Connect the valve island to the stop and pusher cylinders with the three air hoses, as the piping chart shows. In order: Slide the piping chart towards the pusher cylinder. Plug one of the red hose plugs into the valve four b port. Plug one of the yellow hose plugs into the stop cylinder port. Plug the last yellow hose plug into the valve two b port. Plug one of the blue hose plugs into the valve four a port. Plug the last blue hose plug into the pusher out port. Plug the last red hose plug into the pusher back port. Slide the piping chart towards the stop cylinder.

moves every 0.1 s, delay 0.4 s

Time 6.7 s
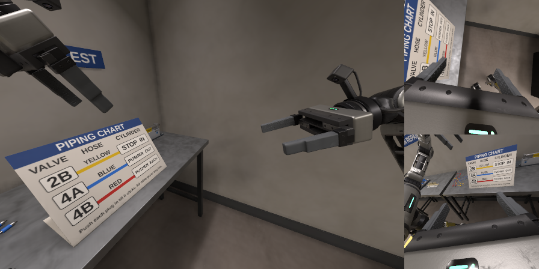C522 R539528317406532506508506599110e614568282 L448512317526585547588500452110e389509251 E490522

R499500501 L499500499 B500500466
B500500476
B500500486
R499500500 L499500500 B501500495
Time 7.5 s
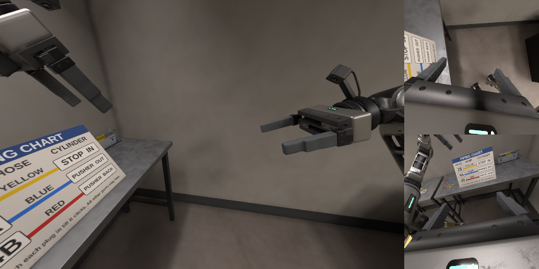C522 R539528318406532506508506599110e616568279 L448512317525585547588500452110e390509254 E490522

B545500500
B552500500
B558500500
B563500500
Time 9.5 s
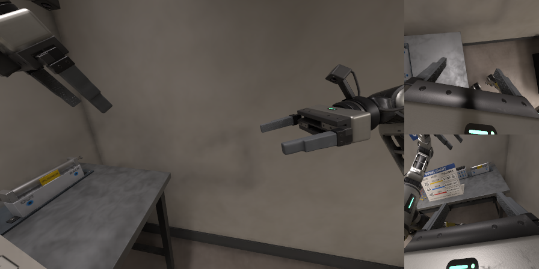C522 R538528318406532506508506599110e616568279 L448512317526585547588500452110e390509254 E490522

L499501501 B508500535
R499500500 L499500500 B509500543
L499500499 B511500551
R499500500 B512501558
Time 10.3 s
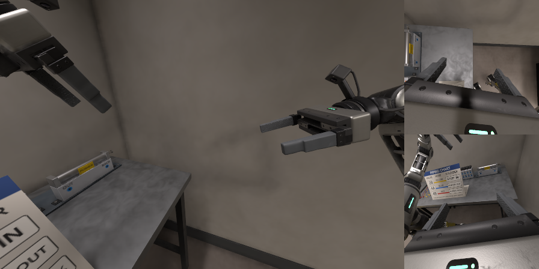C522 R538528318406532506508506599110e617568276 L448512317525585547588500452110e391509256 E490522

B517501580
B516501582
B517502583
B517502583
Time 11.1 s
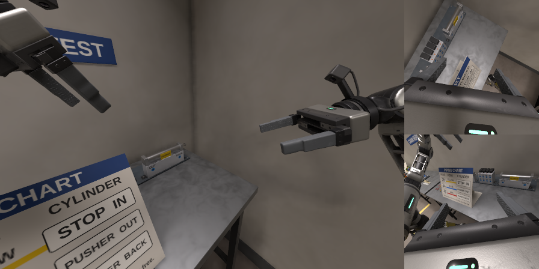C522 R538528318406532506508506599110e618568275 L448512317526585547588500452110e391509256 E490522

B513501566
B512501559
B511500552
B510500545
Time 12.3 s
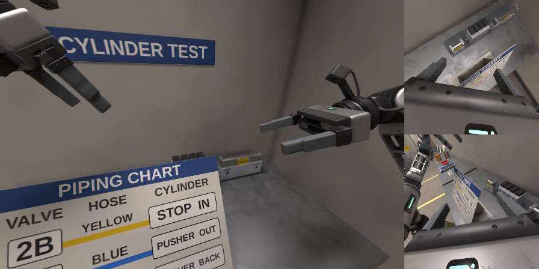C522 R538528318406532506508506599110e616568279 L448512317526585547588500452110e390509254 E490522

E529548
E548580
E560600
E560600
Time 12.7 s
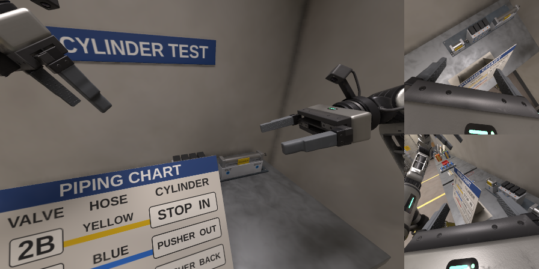C523 R539528318406532506509506599110e616568279 L448512317526585547588500452110e390509254 E490523

E546577
hold
hold
hold
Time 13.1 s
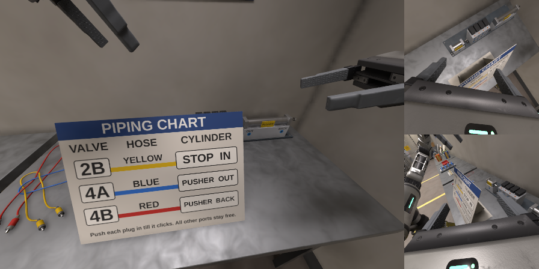C541 R555521312409532524527506596110e623561259 L466505328534585541577500436110e397502278 E501541

hold
hold
hold
hold
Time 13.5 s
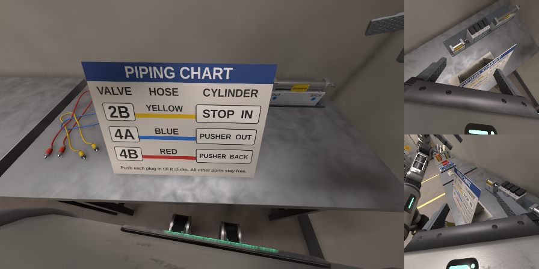C553 R565517307412532535539506592110e626557246 L478501335539585536569500427110e404498293 E508553

R507496491500500499460 L497505499499504498460
R516490481500501497460 L495510499497508495460
R524485472499502495460 L492515498495511493460
R529483467499502494460 L491517497494514492470
R531482464499502494479 L490519497493515491500
R531482464499502494500 L490519497492515491500
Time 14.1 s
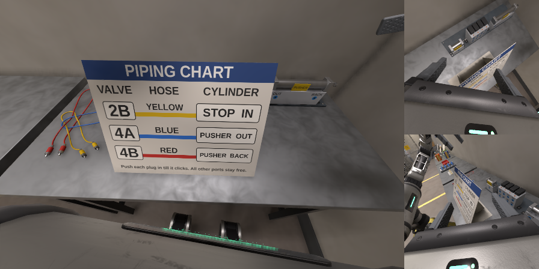C553 R567516305413533536540505592074e626557245 L478502335542584534565498424095e403499293 E508553

R529483466499501494500 L489519497492515492500
R527484469499501495500 L489519497491515493500
R521487475499501496500 L488520497491515494500
R515491483500501497500 L488520497490515494500
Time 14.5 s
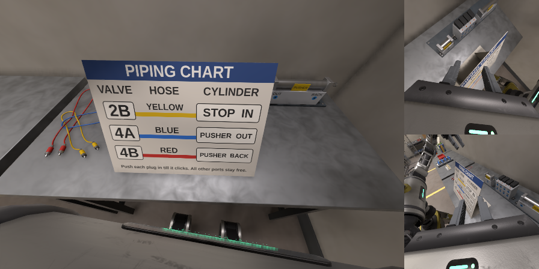C553 R580508291417541539543503590028e629552239 L474510333557580516548483414050e397509292 E508553

R508496491 L488519497490515495500
L488519496490514495500
L489517496491512496500
L490514497492510498500
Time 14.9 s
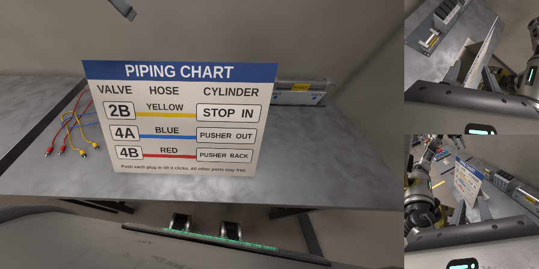C553 R590502279421546540545500589028e632546235 L469518332567574492525468409050e394517291 E508553

L493509498495507499500
L497506499497505500500
L498503500
L500501500499501500500
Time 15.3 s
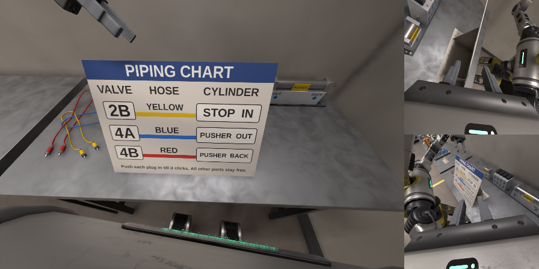C553 R591502278421547540545500589028e632545235 L464526330568566469504454411050e394522292 E508553

hold
L500500500
hold
hold
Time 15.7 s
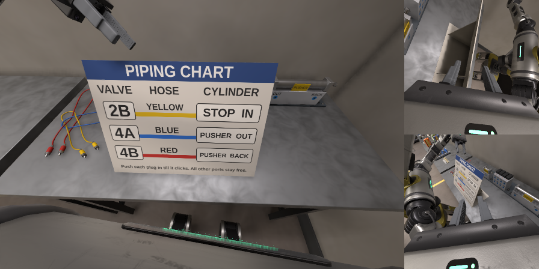C553 R591502278421547540545500589028e632545235 L463528330566565462499450413050e395524294 E508553

L508508495
L516516490
L521521487
L522522487
L519520488e497504496
L515515491
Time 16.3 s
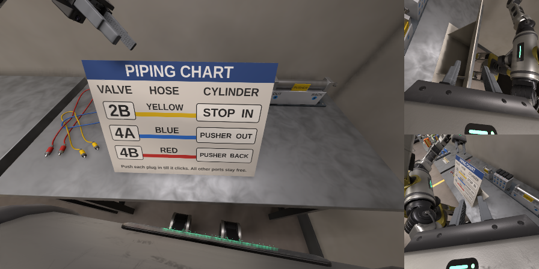C553 R591502278421547540545500589028e632545235 L464529329566564462498450413050e395524294 E508553

L508507495
hold
L500500500
L500500500500500500460
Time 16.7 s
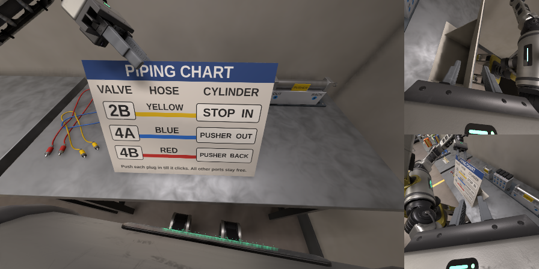C553 R591502278421547540545500589028e632545235 L473538324566564462498450413050e394527292 E508553

L500500500500500500460
L500500500500500500460
L500500500500500500486
hold
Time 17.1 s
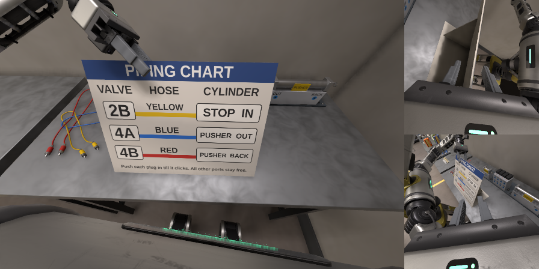C553 R591502278421547540545500589028e632545235 L475540323566564462498450413050e394528292 E508553

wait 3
L513500498500500500500
L527500494
R501500500 L538500491
L542500490
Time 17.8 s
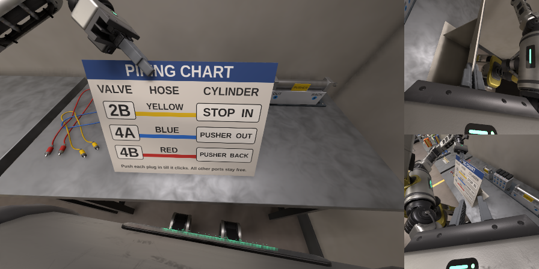C553 R591502278421547540545500589028e632545235 L475540323566564462499450413003e394528292 E508553

L544500490
L544500490
L544500490
L544500490e527494517
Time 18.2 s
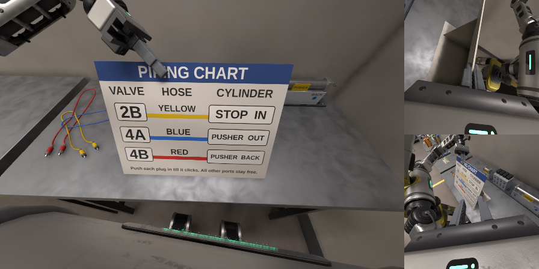C553 R591502278421547540545500589028e632545235 L485540321566564462499450413003e397528296 E508553

L544500491e529491516
L544500491e530493515
L543500490
L543500490
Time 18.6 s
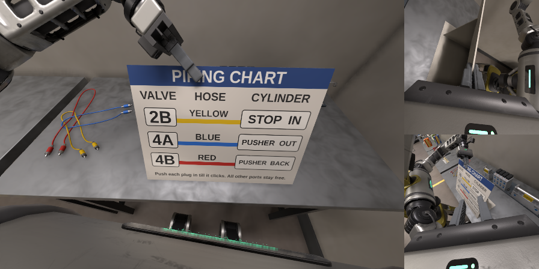C553 R591502278421547540545500589028e632545235 L504540317566564462499450413003e408527304 E508553

L544500490
L544500490
L544500490
L543500491
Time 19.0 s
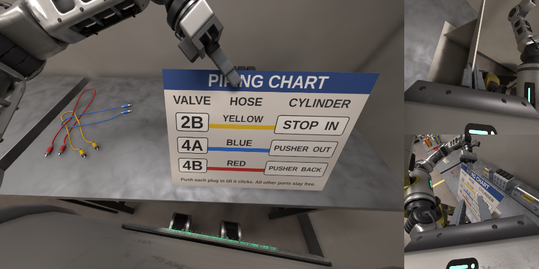C553 R591502278421547540545500589028e632545235 L523540313566564462499450413003e421524311 E508553

L543500490
L544500490
L544500490
L544500491
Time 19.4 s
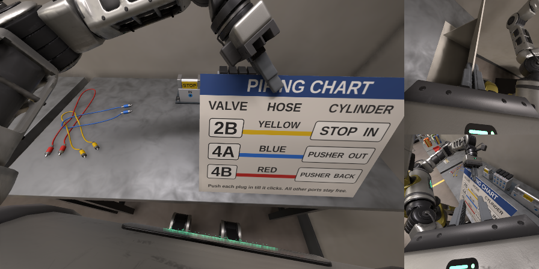C553 R591502278421547540545500589028e632545235 L542540309566564462499450413003e437522316 E508553

L543500490
L543500490
L540500491
L535500492
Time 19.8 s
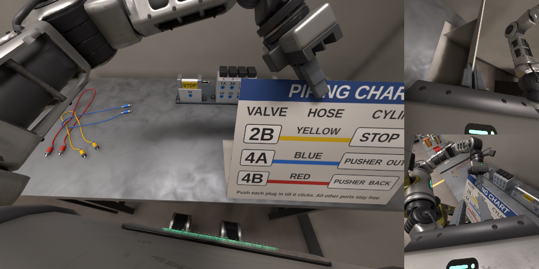C553 R591502278421547540545500589028e632545235 L561540305566564462499450413003e455520316 E508553

L525500495
L516500497
L508500499
hold
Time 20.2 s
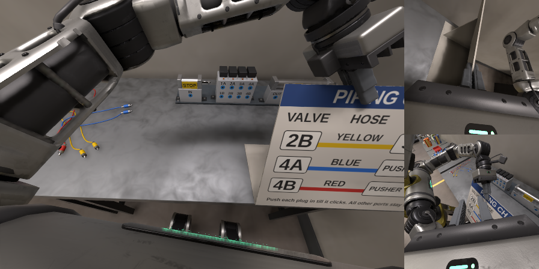C553 R591502278421547540545500589028e632545235 L579540302566564462498450413003e473519313 E508553

hold
hold
L500500500500500500537
hold
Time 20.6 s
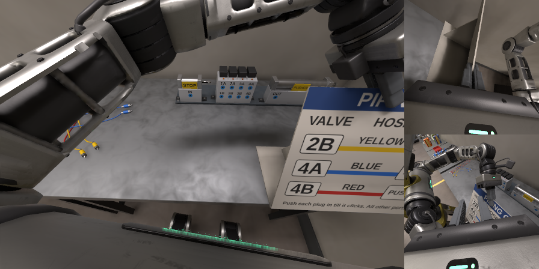C553 R591502278421547540545500589028e632545235 L587540300566565462499450413003e481518309 E508553

hold
hold
hold
hold
L491492506500500500484
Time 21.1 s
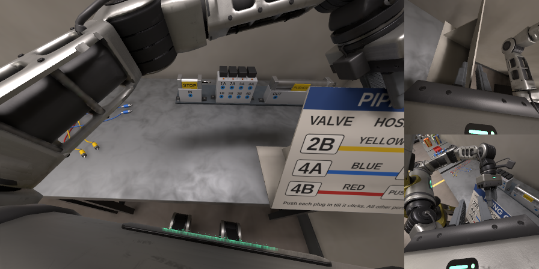C553 R591502278421547540545500589028e632545235 L587540300566564462498450413036e481518309 E508553

L481482511
L472473517501501500500
L466471519501503500504
L458484520502506501500
L452502518503509502500
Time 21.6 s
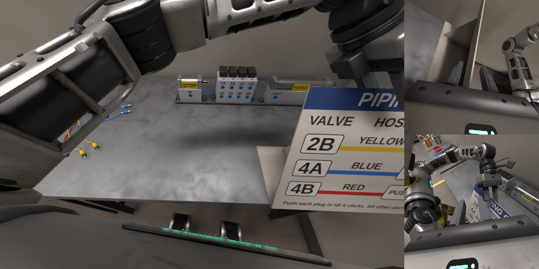C553 R591502278421547540545500589028e632545235 L586539301566565462498450413035e480518310 E508553

L450514516504510503500
L450520515504511503500
L450522515504511502500e465511506
L450522514504511502500
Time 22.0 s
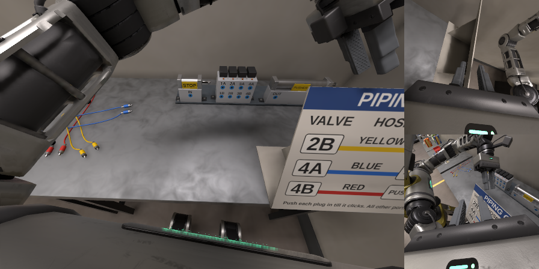C553 R591502278421547540545500589028e632545235 L571529308564566460495452412028e469514313 E508553

L450521513504510502500
L449521512504510502500
L448520511505510502500
L448519510505511501500
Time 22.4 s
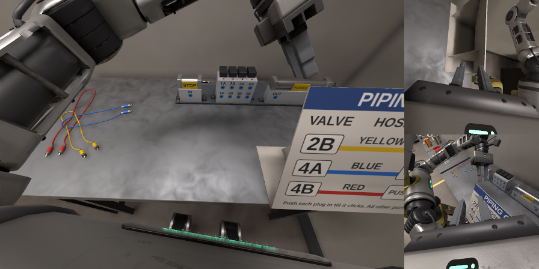C553 R591502278421547540545500589028e632545235 L549536315556570455483457411028e454519316 E508553

L448518508504511501500
L448518507504510502500
L448518506505510502500
L447517506505510501500
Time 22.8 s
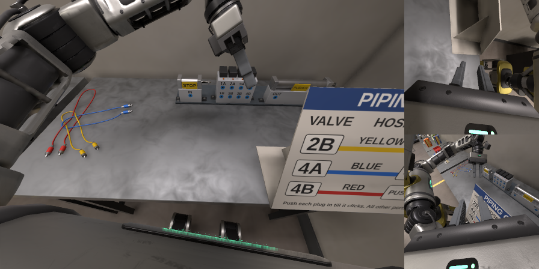C553 R591502278421547540545500589028e632545235 L530544319548574453473461412028e438524316 E508553

L447516504504510501500e466505486
L446516503504510501500e468503485
L446515502505510500500e467504482
L446515501505510500500e469504481
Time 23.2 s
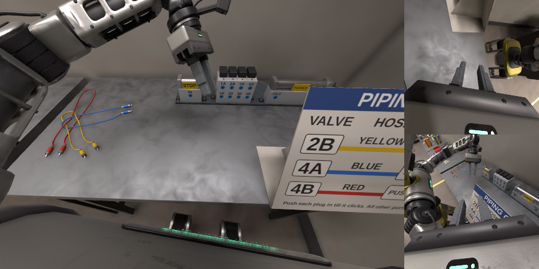C553 R591502278421547540545500589028e632545235 L508552322540578451460467414028e424528313 E508553

L447514499505509501500e471503480
L447513498504509501500e471503477
L446513498504510500500e472501476
L446513497505510499500
